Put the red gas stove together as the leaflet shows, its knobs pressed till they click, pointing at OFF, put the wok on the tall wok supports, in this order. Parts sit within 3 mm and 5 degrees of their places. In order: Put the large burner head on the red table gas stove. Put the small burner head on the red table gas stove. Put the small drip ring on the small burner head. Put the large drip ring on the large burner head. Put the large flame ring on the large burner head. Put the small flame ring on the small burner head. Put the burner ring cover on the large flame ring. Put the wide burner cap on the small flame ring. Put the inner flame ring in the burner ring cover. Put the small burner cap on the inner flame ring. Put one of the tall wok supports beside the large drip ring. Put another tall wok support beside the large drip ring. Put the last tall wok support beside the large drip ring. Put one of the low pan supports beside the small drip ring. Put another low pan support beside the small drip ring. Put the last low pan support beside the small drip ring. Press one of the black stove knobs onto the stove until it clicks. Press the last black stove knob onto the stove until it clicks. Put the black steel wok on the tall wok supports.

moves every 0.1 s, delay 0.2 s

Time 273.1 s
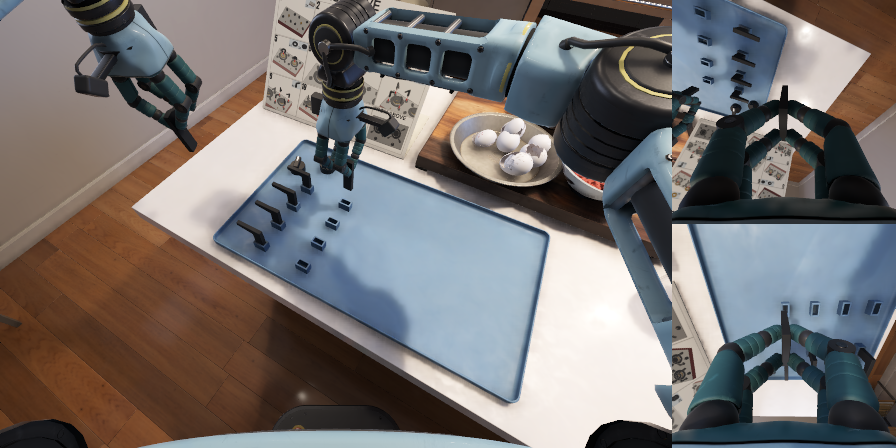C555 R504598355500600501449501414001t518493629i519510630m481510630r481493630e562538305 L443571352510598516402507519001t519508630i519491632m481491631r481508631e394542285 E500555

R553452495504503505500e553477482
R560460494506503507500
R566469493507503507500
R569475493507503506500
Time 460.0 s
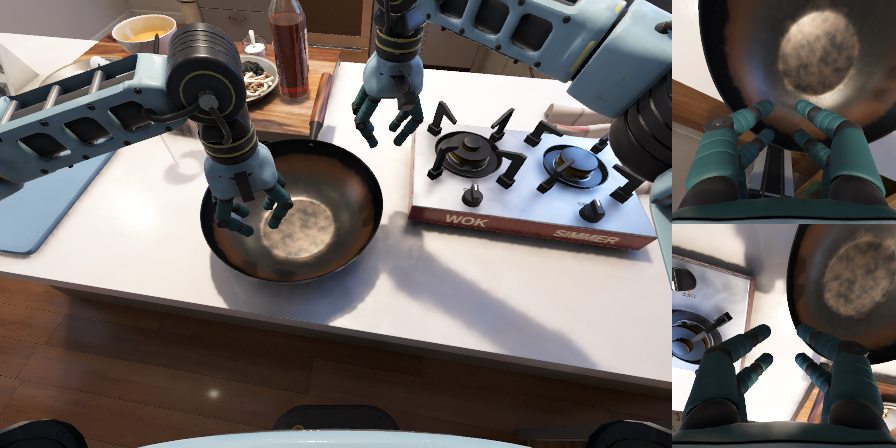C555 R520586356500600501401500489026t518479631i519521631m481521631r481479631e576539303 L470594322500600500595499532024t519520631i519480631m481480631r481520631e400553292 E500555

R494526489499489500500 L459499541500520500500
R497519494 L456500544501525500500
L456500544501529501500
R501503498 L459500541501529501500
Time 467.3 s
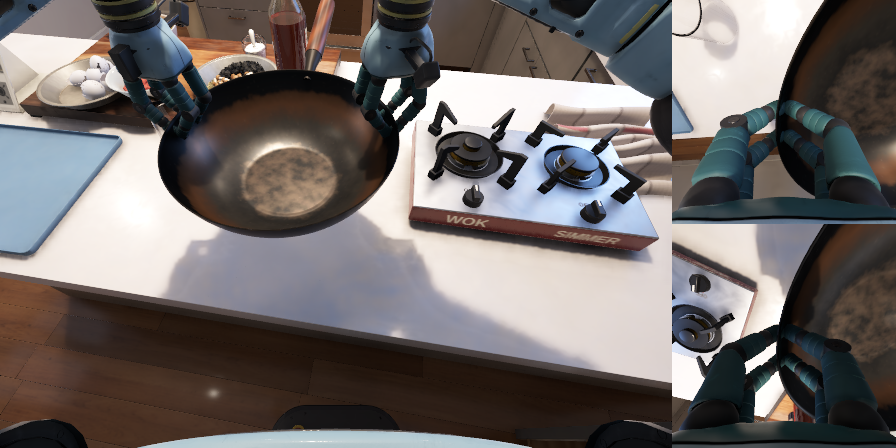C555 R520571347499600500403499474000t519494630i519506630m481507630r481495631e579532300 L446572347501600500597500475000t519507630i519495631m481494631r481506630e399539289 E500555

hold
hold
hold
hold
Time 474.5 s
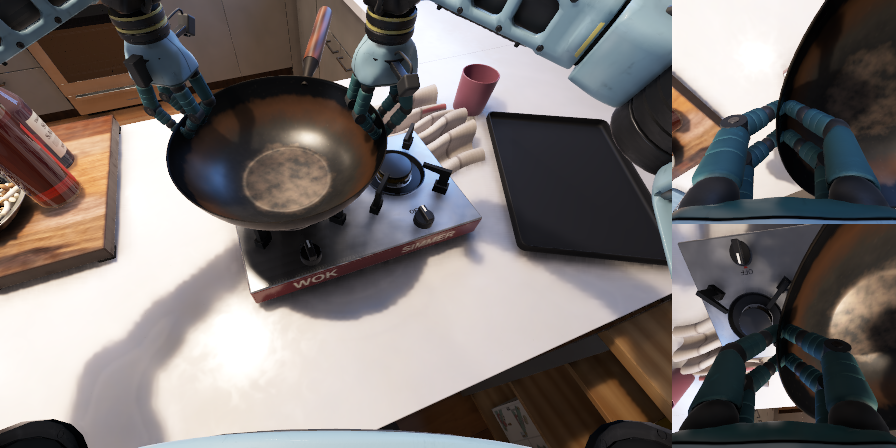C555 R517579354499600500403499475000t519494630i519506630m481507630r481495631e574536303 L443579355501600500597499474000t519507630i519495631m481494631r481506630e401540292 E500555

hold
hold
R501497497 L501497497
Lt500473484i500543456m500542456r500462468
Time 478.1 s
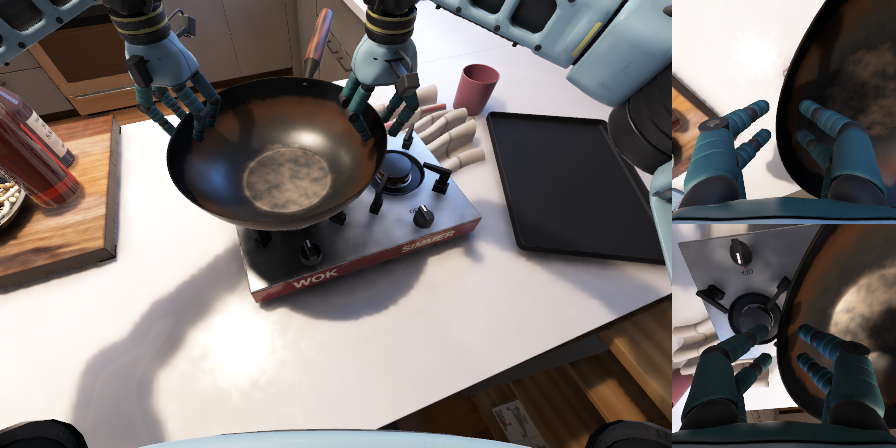C555 R517579355499600500403499475031t519476631i519523631m481524631r481477631e573536303 L443579355501600500597499474033t519525631i519476631m481476631r481523631e402540292 E500555

R501498498 L501497499
R501495498 L501495499
R500489498 L501489499
R500481498 L501481498
R501474497 L500473497
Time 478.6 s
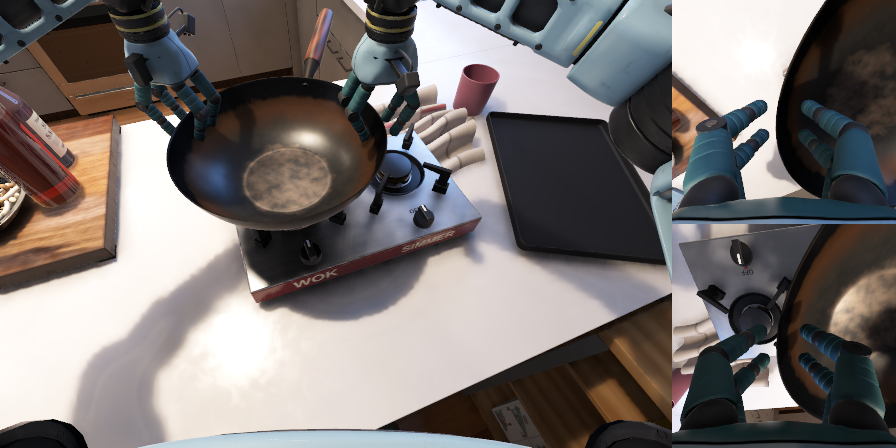C555 R517578355499600500403499475033t519475631i519524631m481525631r481475631e573535303 L443578355501600500597499474034t519525631i519475631m481475631r481525631e402540292 E500555

R502468496 L499468496
R505467493 L497467494
R509469489 L493470489e499483494
R514474485 L489474485e494484491
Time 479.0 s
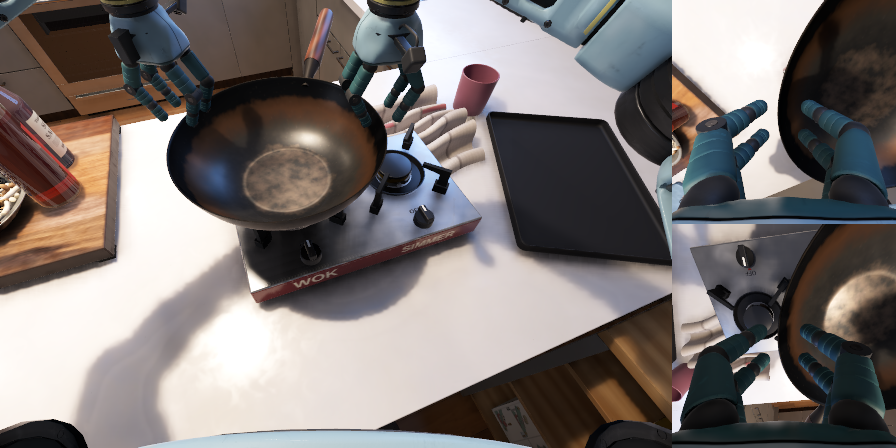C555 R517570354499600500403499475033t519475631i519524631m481525631r481475631e572533302 L443570355501600500597499474034t519525631i519475631m481475631r481525631e403537292 E500555

R516480481 L485479481e488485486
R517485481e519489492 L485484481e487489486
R514491483e517490491 L487490483e489491487
R511494488e511491493 L491495488
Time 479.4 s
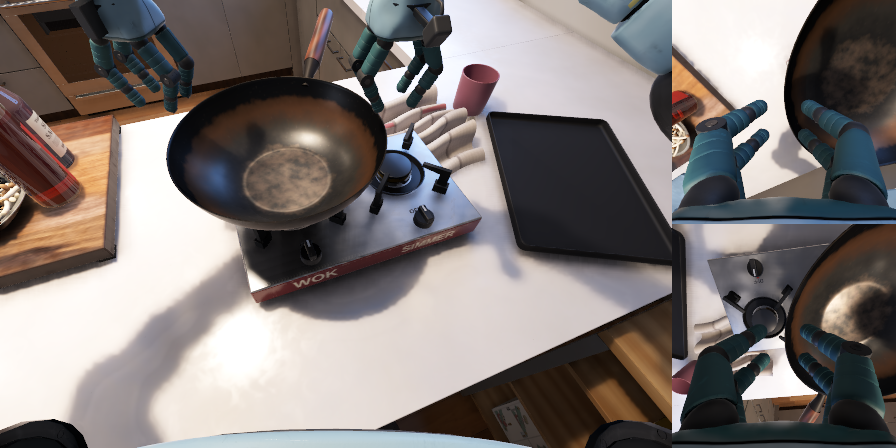C555 R521562350499600500403499475033t519475631i519524631m481525631r481475631e576529300 L439562351501600500597499474034t519525631i519475631m481475631r481525631e401532289 E500555

L495497493
hold
R501500498
hold
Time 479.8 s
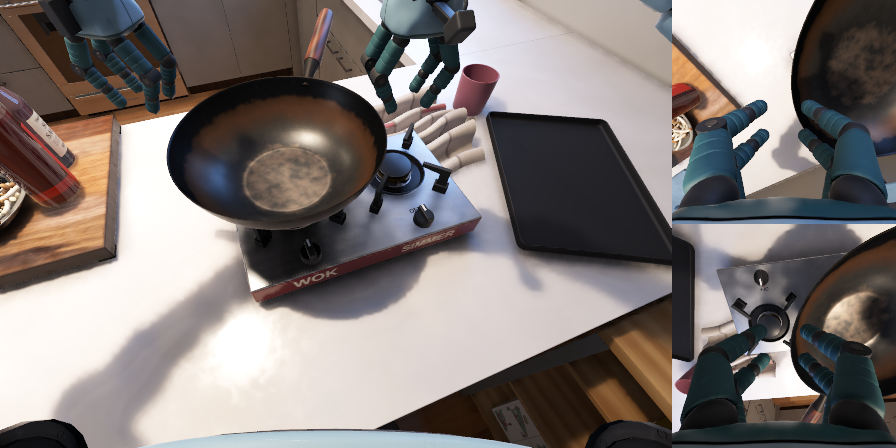C555 R524560347499600500403499475033t519475631i519524631m481525631r481475631e581526298 L436560347501600500597499474034t519525631i519475631m481475631r481525631e397530286 E500555

hold
hold
hold
hold
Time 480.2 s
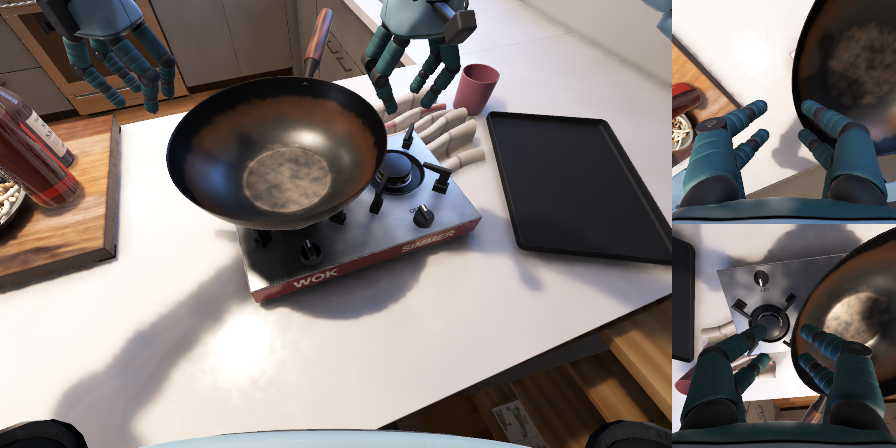C555 R524560347499600500403499475033t519475631i519524631m481525631r481475631e581526298 L436560347501600500597499474034t519525631i519475631m481475631r481525631e397530285 E500555

hold
hold
hold
hold
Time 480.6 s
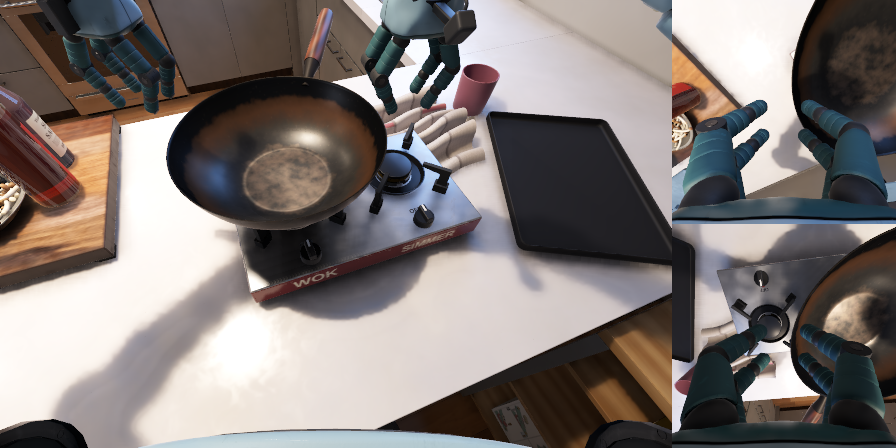C555 R524560347499600500403499475033t519475631i519524631m481525631r481475631e581526298 L436560347501600500597499474034t519525631i519475631m481475631r481525631e397530285 E500555

done
